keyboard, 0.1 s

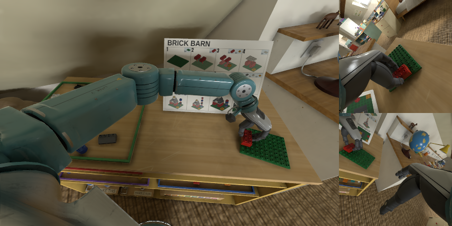R 456 258 -19, 0 100 0, 53 0 85, 96, tips 15 -12 123, 21 106 124, 4 106 125. L 298 427 258, 2 100 1, -94 1 35, 25, tips 16 -27 124, 21 -67 125, 5 -68 125. Base. Head 32 49. Camera 457, 0 75 66, 100 0 0

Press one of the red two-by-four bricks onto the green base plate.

L> a1 f3 x14
